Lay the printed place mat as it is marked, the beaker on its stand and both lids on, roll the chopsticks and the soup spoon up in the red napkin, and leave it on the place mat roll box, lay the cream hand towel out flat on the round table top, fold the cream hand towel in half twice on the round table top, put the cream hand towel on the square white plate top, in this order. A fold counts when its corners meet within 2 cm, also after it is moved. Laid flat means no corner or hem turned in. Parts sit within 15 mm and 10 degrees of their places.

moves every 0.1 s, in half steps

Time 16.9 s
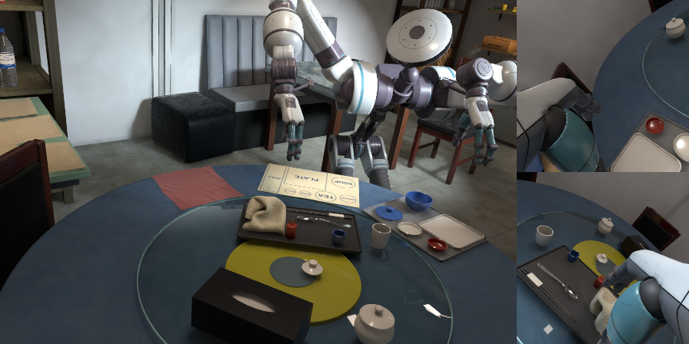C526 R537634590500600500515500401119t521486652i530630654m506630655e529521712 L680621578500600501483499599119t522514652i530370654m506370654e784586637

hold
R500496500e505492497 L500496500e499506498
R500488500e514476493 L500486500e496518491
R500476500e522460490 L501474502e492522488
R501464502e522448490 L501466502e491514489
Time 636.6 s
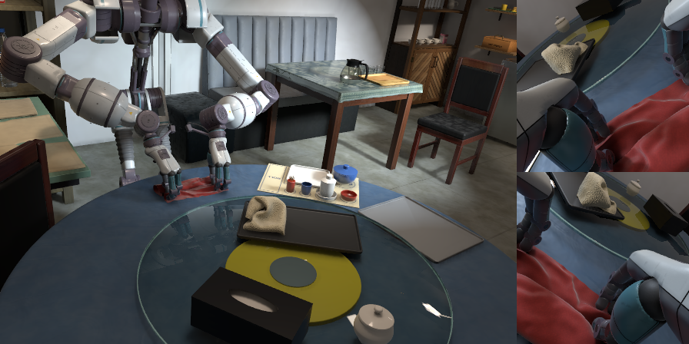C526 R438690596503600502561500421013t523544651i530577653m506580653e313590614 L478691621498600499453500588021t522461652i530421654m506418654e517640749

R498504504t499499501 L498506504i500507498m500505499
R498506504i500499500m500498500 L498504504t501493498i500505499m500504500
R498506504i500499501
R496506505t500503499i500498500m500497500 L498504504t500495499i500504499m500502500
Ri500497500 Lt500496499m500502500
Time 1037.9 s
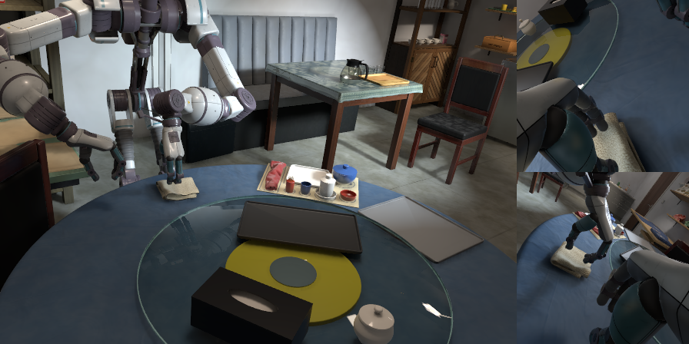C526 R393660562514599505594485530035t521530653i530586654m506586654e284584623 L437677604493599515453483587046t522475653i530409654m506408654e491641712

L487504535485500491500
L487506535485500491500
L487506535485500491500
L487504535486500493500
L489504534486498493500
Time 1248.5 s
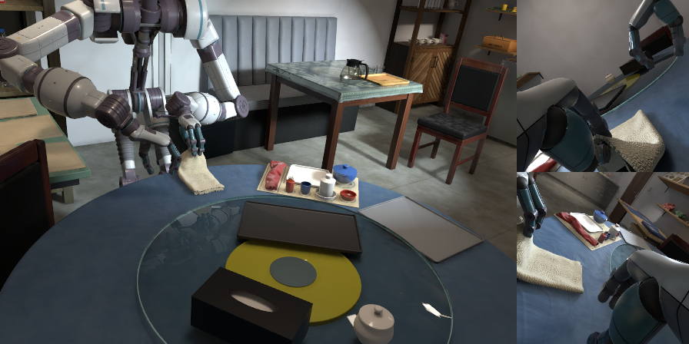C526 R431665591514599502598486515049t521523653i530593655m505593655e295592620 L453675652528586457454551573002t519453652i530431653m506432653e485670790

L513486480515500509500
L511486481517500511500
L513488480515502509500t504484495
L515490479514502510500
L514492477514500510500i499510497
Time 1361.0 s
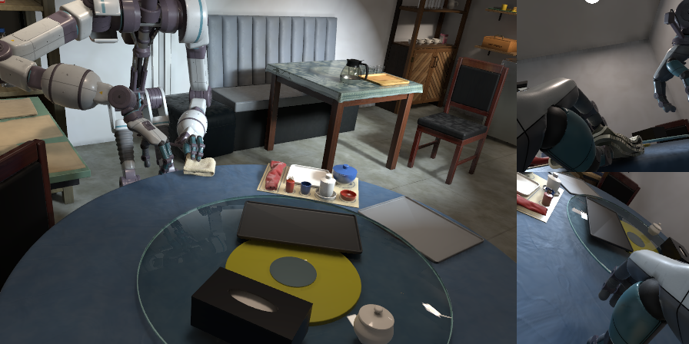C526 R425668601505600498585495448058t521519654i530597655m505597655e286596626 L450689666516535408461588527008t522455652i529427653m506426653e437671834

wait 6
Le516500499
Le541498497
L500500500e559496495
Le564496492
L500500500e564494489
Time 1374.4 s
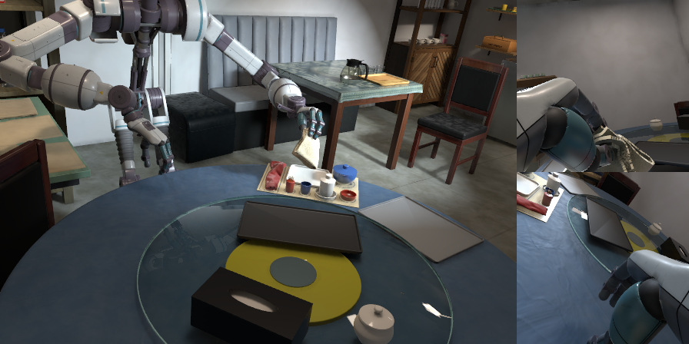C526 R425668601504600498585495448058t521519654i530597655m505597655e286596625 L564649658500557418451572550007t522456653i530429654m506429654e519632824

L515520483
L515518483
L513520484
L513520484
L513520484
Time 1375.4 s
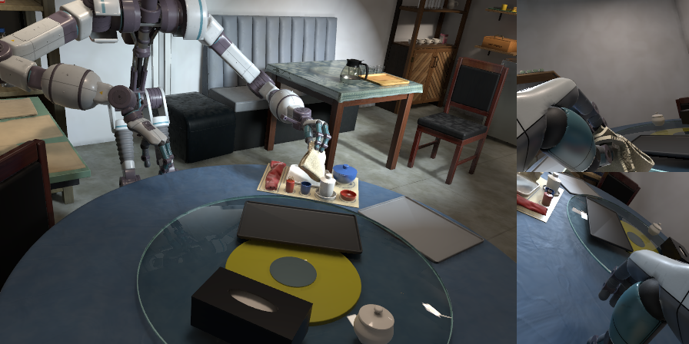C526 R425668601504600498585495448058t521519654i530597655m505597655e286596625 L570658650500557418451572549007t522456653i530429654m506429654e515643812

L505506497
hold
hold
hold
L500500500
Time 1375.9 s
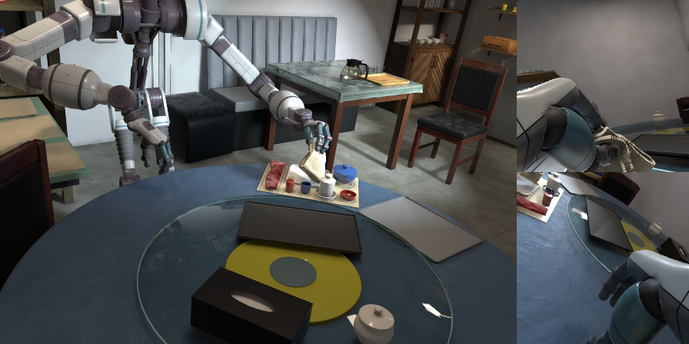C526 R425668601505600498585495448058t521519654i530597655m505597655e286596626 L571659649500557418451572549007t522456653i530429654m506428654e514644811

hold
hold
hold
hold
hold
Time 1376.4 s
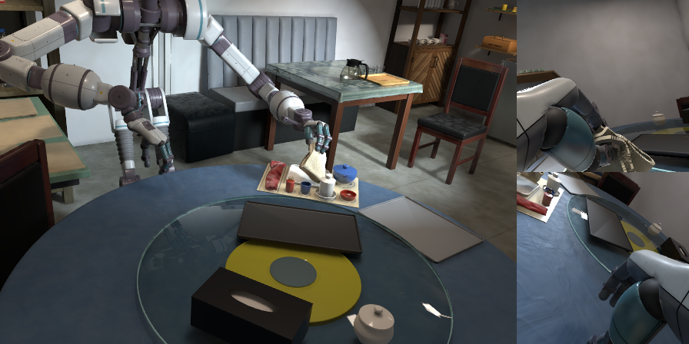C526 R425668601505600498585495448058t521519654i530597655m505597655e286596626 L571659649500557418451572549007t522456653i530429654m506428654e515644811

hold
hold
hold
hold
L500502500
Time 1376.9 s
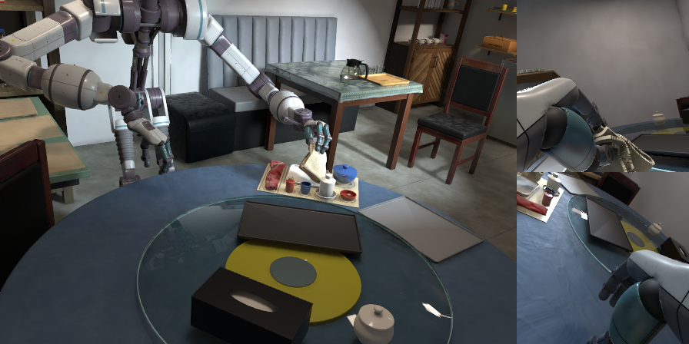C526 R425668601505600498585495448058t521519654i530597655m505597655e286596626 L571659649500557418451572549007t522456653i530429654m506428654e515644811

L500504500
L500508500
L500510500
L500514500
L500514500
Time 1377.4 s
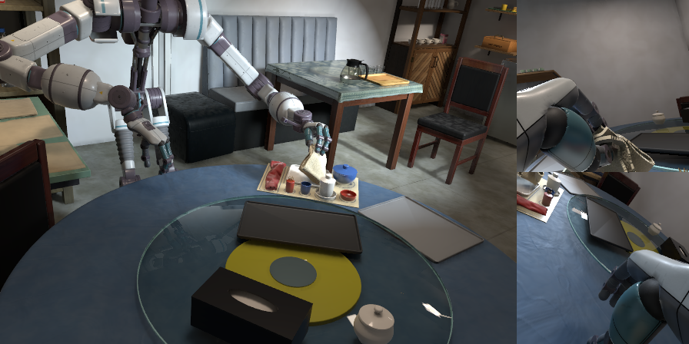C526 R425668601505600498585495448058t521519654i530597655m505597655e286596626 L571661649500557418451572549007t522456653i530429654m506428654e513646810

L498516501
L497514502e493508500
L494512506499500498500e489510502
L494508509e483514504
L492508510499500498500e478518503
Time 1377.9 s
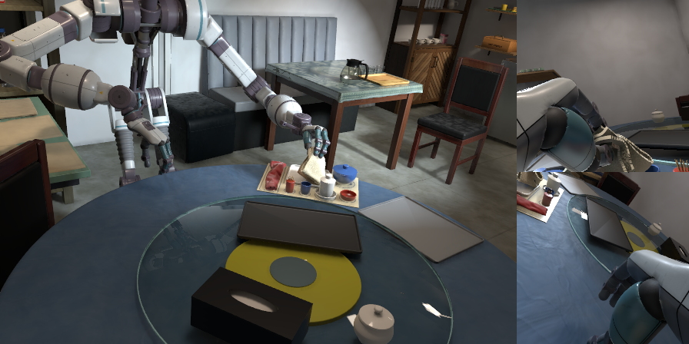C526 R425668601505600498585495448058t521519654i530597655m505597655e286596625 L570664650501556417452572549007t522456653i530429654m506428654e510649810

L489510509499500498500e476520504
L489510509498500497500e476520504
L490512511
L490508511496500498500
L490510511
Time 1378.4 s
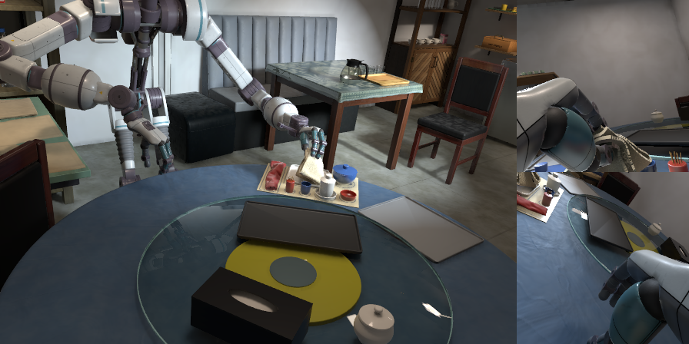C526 R425667601505600498585495448058t521519654i530597655m505597655e286596626 L568666653502555416453574548007t522456653i530429654m506428654e504653811

L489512509497500499500
L492508510498500497500
L489512509498500497500
L490510511498500497500
L492510510496500498500
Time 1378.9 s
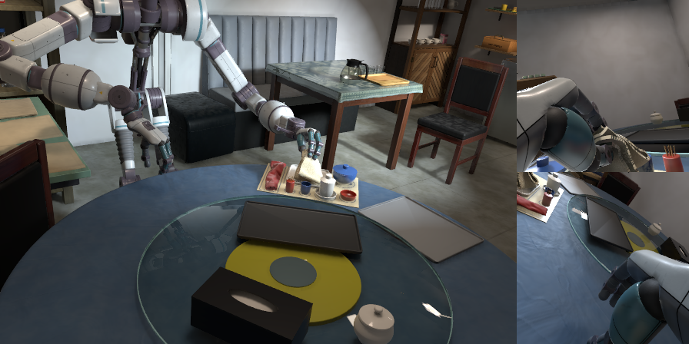C526 R425668601505600498585495448058t521519654i530597655m505597655e286596626 L565669655503553415455576546007t522456653i530428654m506428654e497659811

L492510510
L491512508496502498500
L493510507
L494510506
L496506505499500498500
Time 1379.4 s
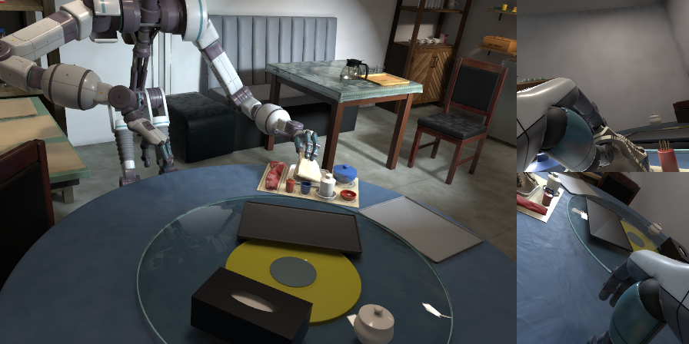C526 R425668601505600498585495448058t521519654i530597655m505597655e286596626 L563671657503551414456578545007t522455653i530428654m506428654e490663810

hold
hold
hold
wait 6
L501500502
L502500503500502500500
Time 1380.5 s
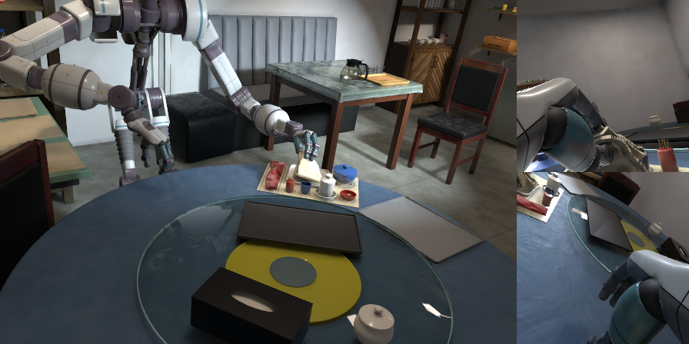C526 R425668601505600498585495448058t521519654i530597655m505597655e286596626 L563672658503551414457579544007t522455653i530428654m506428654e489664810

L503500508499504498500
L505502511499506498500
L503504512499508498500
L504502514499508498500
L504500514497508499500
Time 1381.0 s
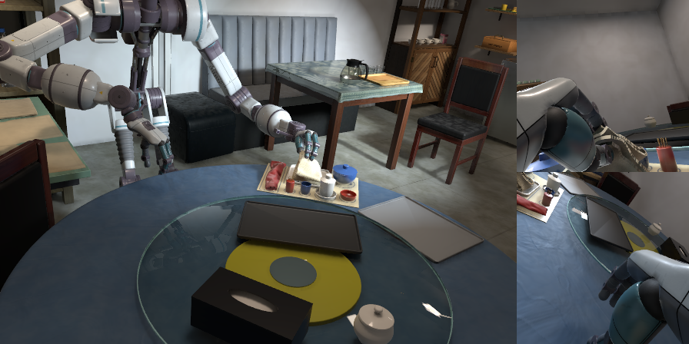C526 R425668601505600498585495448058t521519654i530597655m505597655e286596626 L564672660500550413460579546007t523455653i530428654m506428654e489664810

L506502513497506499500
L505506511499506498500
L505508511499506498500t500487496
L504508509499506498500e507496500
L504510509500506500500
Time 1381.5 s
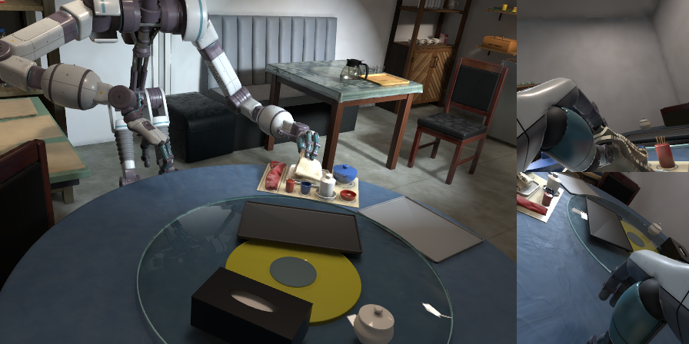C526 R425668601505600498585495448058t521519654i530597655m505597655e286596626 L565673663495548413464581547007t523455653i530428654m506428654e489664809

L503510508500506500500
L503512508498506501500
L503512508497506499500
L503510508499506498500
L502508506
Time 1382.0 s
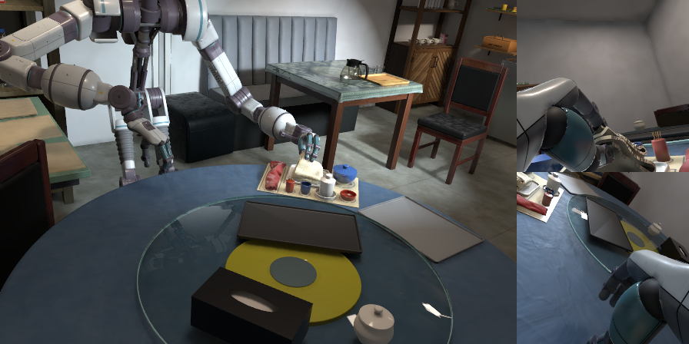C526 R425668601505600498585495448058t521519654i530597655m505597655e286596626 L565676665491547412466581547007t523455653i530428654m506428654e489664808

L502506503
L501502502500502500500
hold
hold
hold
hold
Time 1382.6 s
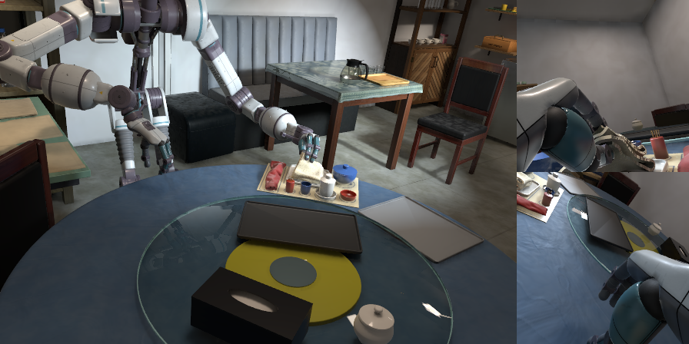C526 R425668601505600498585495448058t521519654i530597655m505597655e286596626 L566677666490548413467581548007t523455653i530428654m506428654e490664808

L498502501501500497500
L498504501
L497508502501502494500
L498508504500502493500
L497510507501502490500
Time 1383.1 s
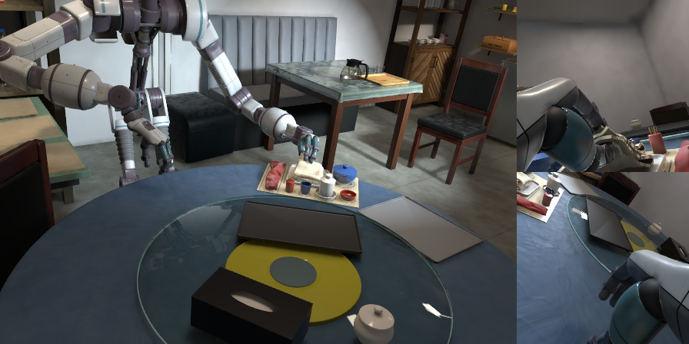C526 R425668601505600498585495448058t521519654i530597655m505597655e286596626 L565678666491548413471583548007t523455653i530428654m506429654e489665808

L496510505501502490500
L496510505501502490500
L497512502502502492500
L495512503502502492500
L495510503503502491500
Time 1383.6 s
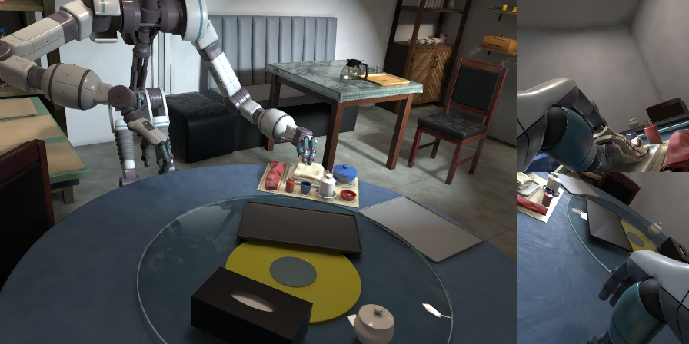C526 R425668601505600498585495448058t521519654i530597655m505597655e286596626 L564681668494550413479584550007t523455653i530428654m506429654e488666807

L495510503503500491500
L497510502503500491500
L496512501503500493500
L496510501503500493500
L496508501501500494500
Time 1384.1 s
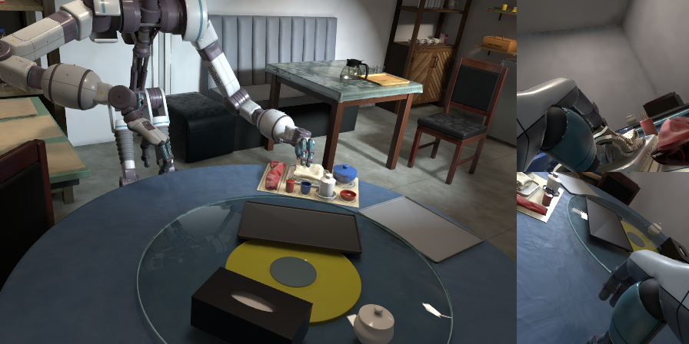C526 R425668601505600498585495448058t521519654i530597655m505597655e286596626 L563684668498552415485584552006t523455653i530428654m506429654e487666807

L498504501501500494500
hold
L501500502
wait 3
L498500501t499488497i500508498m500503499
L497500499t499494498i500503499m500500499
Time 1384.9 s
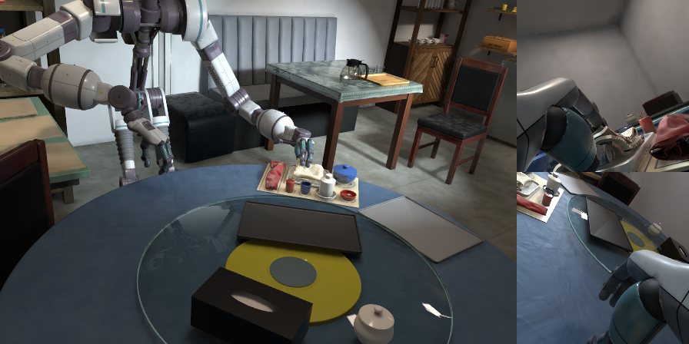C526 R425668601505600498585495448058t521519654i530597655m505597655e286596626 L563684668499553415486584552007t523455653i530428654m506429654e486666808

L497498499t498502500i500498500m500497500
L499496498t498502500
L501496497t498506500i500495500m500495500
L501496497t499503500i500498500m500497500
L501496497t499506500i500495500m500495500
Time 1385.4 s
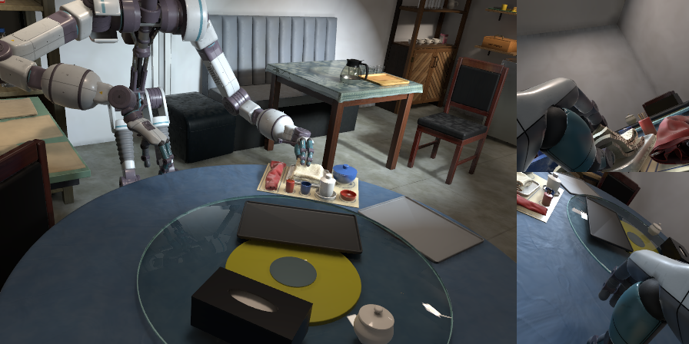C526 R425668601505600498585495448058t521519654i530597655m505597655e286596626 L563683668499553415486584552017t521461653i530423654m506423654e486666808

L501496497t500502500i500498500m500498500e509494503
L501494497t500504500i500496500m500496500e508494502
L501494497t500502500i500499500m500499500e506496501
L501496497t500504500i500496500m500496500
L501496497t500501500i500498500m500498500
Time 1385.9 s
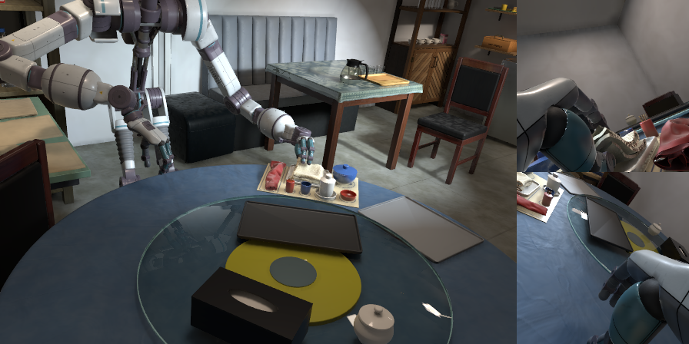C526 R425668601505600498585495448058t521519654i530597655m505597655e286596626 L563682667499553415486584552026t521465653i530419654m506419654e487665808

L501494497t500504500i500495500m500495500
L501496497t500502500i500499500m500499500
L501496497t500505500i500496500m500496500
L502496496t500502500i500499500m500499500
L502494496t500504500i500496500m500496500
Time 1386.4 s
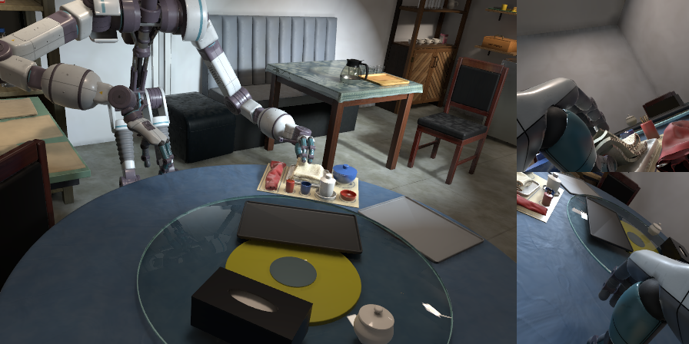C526 R425668601505600498585495448058t521519654i530597655m505597655e286596626 L563681666499553415486584552036t521470653i530414654m506414654e488665808

L501494497t500505500i500495500m500495500
L501494497
L501496497
hold
hold
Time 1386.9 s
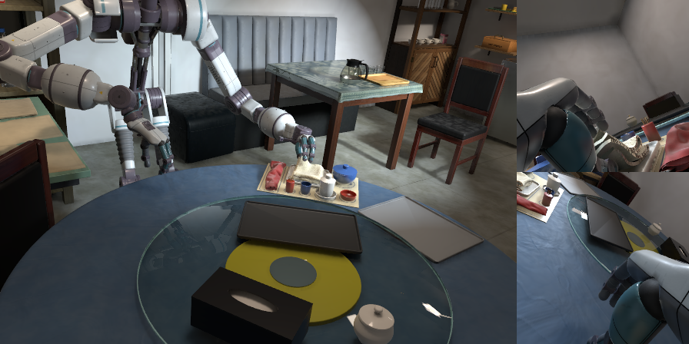C526 R425668601505600498585495448058t521519654i530597655m505597655e286596626 L563680666499553415486584552045t521475653i530409654m506409654e489665808

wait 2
L498498508
L497498517
L494498523
L493498526
L492498524
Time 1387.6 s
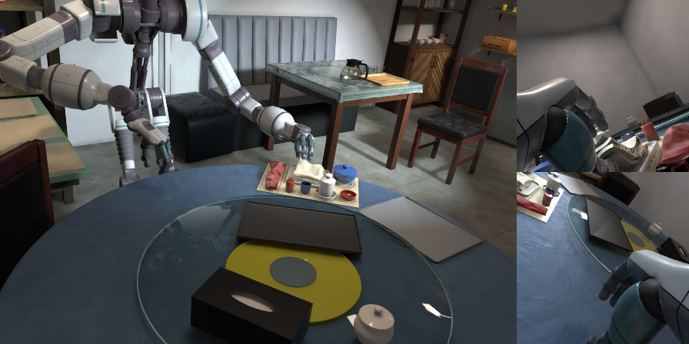C526 R425668601505600498585495448058t521519654i530597655m505597655e286596626 L562679670499553415486584552045t521475653i530409654m506409654e487665811

L494498520
L496500512
hold
hold
hold
L499500506
